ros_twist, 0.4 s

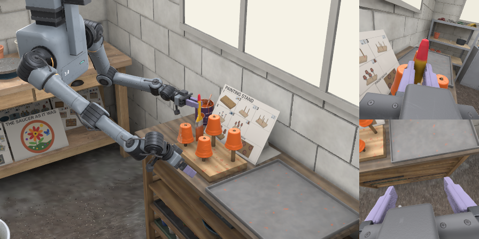R 734 -298 1177, 38 52 -76, 80 -59 0, 94. L 576 340 1123, 94 -34 0, -34 -94 0, 20. Base. Camera 1303 -1848 2300, -31 82 -48, 94 35 -1

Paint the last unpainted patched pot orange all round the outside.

right_twist: {linear: {x: 0.000, y: 0.000, z: 0.000}, angular: {x: 0.00, y: 0.00, z: 0.00}}
right_gripper: {position: 0.094}
left_twist: {linear: {x: -0.059, y: -0.038, z: 0.029}, angular: {x: 0.00, y: 0.00, z: 0.00}}
left_gripper: {position: 0.000}
cmd_vel: {linear: {x: 0.000, y: 0.000}, angular: {z: 0.000}}
